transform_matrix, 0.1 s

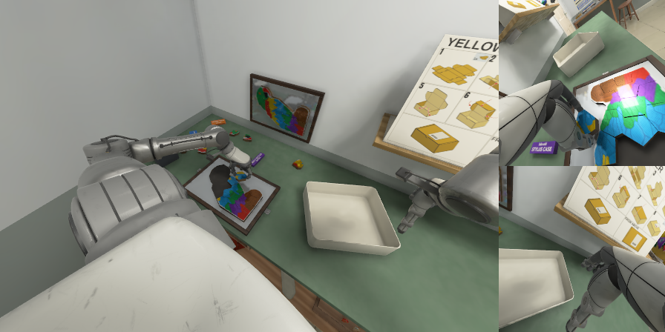R 561 -24 305, 0 0 -100, 100 0 0, 104, tips 9 -10 133, 25 112 135, 7 113 135, -11 113 131. L 425 499 71, 1 0 -100, -59 81 0, 30, tips 13 -17 134, 16 -79 136, 7 -48 70, -11 -45 62. Base. Head 50 47. Camera 106 64 718, 44 52 -73, 77 -64 0
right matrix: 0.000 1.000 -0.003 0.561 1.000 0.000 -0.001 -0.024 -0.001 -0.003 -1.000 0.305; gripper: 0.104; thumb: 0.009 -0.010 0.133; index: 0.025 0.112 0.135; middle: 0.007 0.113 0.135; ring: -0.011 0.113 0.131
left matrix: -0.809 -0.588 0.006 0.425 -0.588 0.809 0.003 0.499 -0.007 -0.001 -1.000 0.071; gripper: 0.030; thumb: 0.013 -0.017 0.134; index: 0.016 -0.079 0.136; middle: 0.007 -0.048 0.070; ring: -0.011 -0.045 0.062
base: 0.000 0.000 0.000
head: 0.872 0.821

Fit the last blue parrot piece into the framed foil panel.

right matrix: 0.000 1.000 -0.002 0.561 1.000 0.000 -0.002 -0.024 -0.002 -0.002 -1.000 0.305
left matrix: -0.785 -0.620 0.004 0.374 -0.620 0.785 0.005 0.527 -0.006 0.002 -1.000 0.062; gripper: 0.015; thumb: 0.013 -0.024 0.134; index: 0.017 -0.072 0.134
